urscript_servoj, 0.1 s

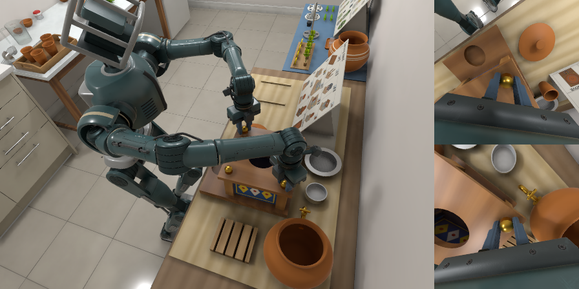R joints 111 25 -125 54 -60 81 163, 610 -259 189, 1 -1 -100, 62 -79 1, 27. L joints 95 7 -86 80 -86 95 -161, 463 -33 188, 0 0 -100, 82 58 0, 27. Torso joints 386. Base. Camera 532 -719 955, -16 61 -78, 99 14 -9
servoj([1.9309, 0.4421, -2.1822, 0.9447, -1.0502, 1.4111, 2.8374]) # right
rq_move(193) # right
servoj([1.6576, 0.1253, -1.5092, 1.4011, -1.4980, 1.6557, -2.8172]) # left
rq_move(192) # left
set_torso([0.386])
set_base([0.000, 0.000, 0.0000])

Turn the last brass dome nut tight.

servoj([1.9297, 0.4405, -2.1803, 0.9403, -1.0452, 1.4193, 2.8346]) # right
rq_move(255) # right
servoj([1.6509, 0.1253, -1.5120, 1.4029, -1.5046, 1.6431, -2.8349]) # left
rq_move(254) # left
set_base([0.000, 0.000, 0.0004])
